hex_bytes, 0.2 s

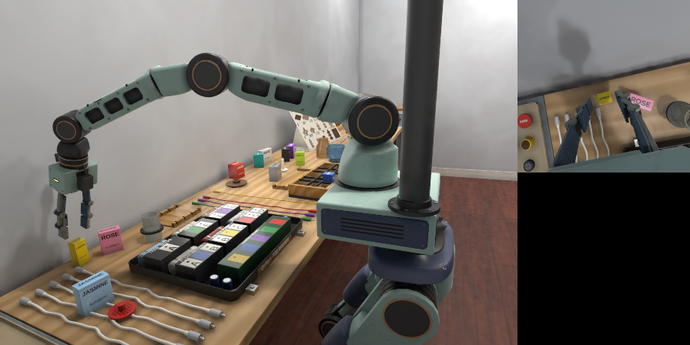R -519 360 858, -27 95 13, 44 0 90, 53. Base. Camera 1235, -2 28 96, 100 7 0

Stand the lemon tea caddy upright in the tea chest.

7B97F48ED8068017F39D8800800800
